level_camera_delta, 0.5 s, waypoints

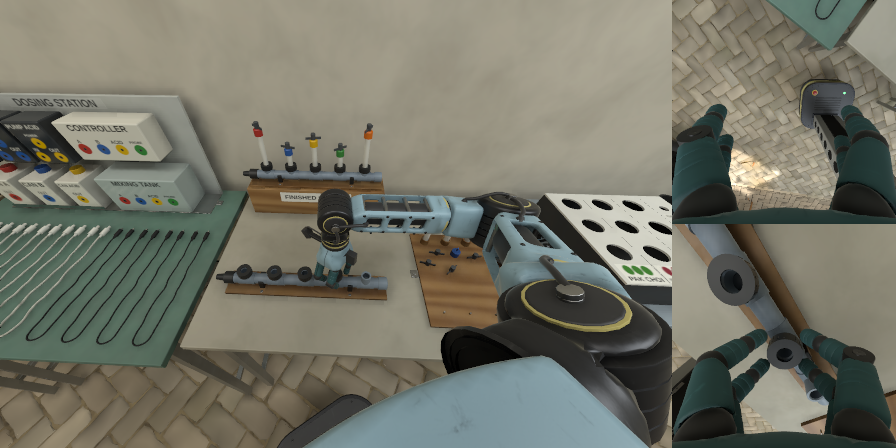R -1 519 309, 0 100 0, 56 0 83, 32, tips 19 -24 131, 19 24 131, -19 24 131, -19 -24 131. L -462 321 -24, 0 100 0, 87 0 49, 112, tips 19 66 131, 19 -66 131, -19 -66 131, -19 66 131. Base. Head -29 47. Camera 1389, 0 73 68, 100 0 0

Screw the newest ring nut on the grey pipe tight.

R500500500500355500487t500509500i500492500m500491500r500509500 L500500500500500500500 B500500500 E500500
